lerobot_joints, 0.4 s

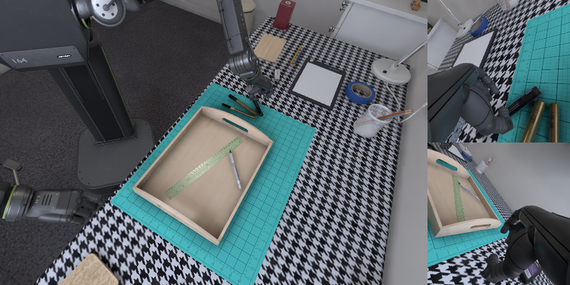R joints 73 13 -69 70 98 -51 -36, 578 111 145, 6 31 -95, 16 94 31, 24, tips 13 14 90, 14 65 91, 5 36 63, -8 34 56, -18 33 50. L joints 20 114 -66 105 57 -49 115, 258 667 42, 0 0 -100, 1 -100 0, 14, tips 15 -20 90, 14 -58 91, 5 -36 63, -8 -34 56, -18 -32 50. Torso joints 613. Camera 785 307 665, -51 19 -84, 26 96 6
{"right_j1.pos": 73.4, "right_j2.pos": 12.5, "right_j3.pos": -69.4, "right_j4.pos": 69.8, "right_j5.pos": 97.6, "right_j6.pos": -51.4, "right_j7.pos": -35.8, "right_grip.pos": 30, "right_thumb_x.pos": 13.0, "right_thumb_y.pos": 14.0, "right_thumb_z.pos": 90.3, "right_index_x.pos": 13.5, "right_index_y.pos": 64.8, "right_index_z.pos": 91.2, "right_middle_x.pos": 4.9, "right_middle_y.pos": 36.3, "right_middle_z.pos": 62.5, "right_ring_x.pos": -8.4, "right_ring_y.pos": 33.6, "right_ring_z.pos": 55.5, "right_little_x.pos": -18.3, "right_little_y.pos": 33.1, "right_little_z.pos": 50.4, "left_j1.pos": 20.5, "left_j2.pos": 114.3, "left_j3.pos": -66.3, "left_j4.pos": 104.5, "left_j5.pos": 56.6, "left_j6.pos": -49.4, "left_j7.pos": 115.4, "left_grip.pos": 17, "left_thumb_x.pos": 14.5, "left_thumb_y.pos": -20.4, "left_thumb_z.pos": 90.3, "left_index_x.pos": 14.4, "left_index_y.pos": -57.9, "left_index_z.pos": 91.2, "left_middle_x.pos": 4.9, "left_middle_y.pos": -36.2, "left_middle_z.pos": 62.7, "left_ring_x.pos": -8.2, "left_ring_y.pos": -33.8, "left_ring_z.pos": 55.9, "left_little_x.pos": -17.6, "left_little_y.pos": -32.4, "left_little_z.pos": 49.8, "t1.pos": 613.3}

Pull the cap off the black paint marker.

{"right_j1.pos": 73.4, "right_j2.pos": 12.6, "right_j3.pos": -69.4, "right_j4.pos": 70.0, "right_j5.pos": 97.6, "right_j6.pos": -51.4, "right_j7.pos": -35.8, "right_grip.pos": 30, "right_thumb_x.pos": 13.1, "right_thumb_y.pos": 14.2, "right_thumb_z.pos": 90.4, "right_index_x.pos": 13.4, "right_index_y.pos": 65.1, "right_index_z.pos": 91.3, "right_middle_x.pos": 4.9, "right_middle_y.pos": 36.3, "right_middle_z.pos": 62.6, "right_ring_x.pos": -8.4, "right_ring_y.pos": 33.5, "right_ring_z.pos": 55.9, "right_little_x.pos": -18.1, "right_little_y.pos": 33.1, "right_little_z.pos": 50.5, "left_j1.pos": 19.5, "left_j2.pos": 108.5, "left_j3.pos": -68.3, "left_j4.pos": 101.5, "left_j5.pos": 50.7, "left_j6.pos": -48.9, "left_j7.pos": 120.2, "left_grip.pos": 17, "left_thumb_x.pos": 14.6, "left_thumb_y.pos": -20.3, "left_thumb_z.pos": 90.3, "left_index_x.pos": 14.4, "left_index_y.pos": -57.9, "left_index_z.pos": 91.2, "left_middle_x.pos": 4.9, "left_middle_y.pos": -36.3, "left_middle_z.pos": 62.8, "left_ring_x.pos": -8.3, "left_ring_y.pos": -33.8, "left_ring_z.pos": 56.1, "left_little_x.pos": -17.3, "left_little_y.pos": -32.4, "left_little_z.pos": 49.7, "t1.pos": 613.4}
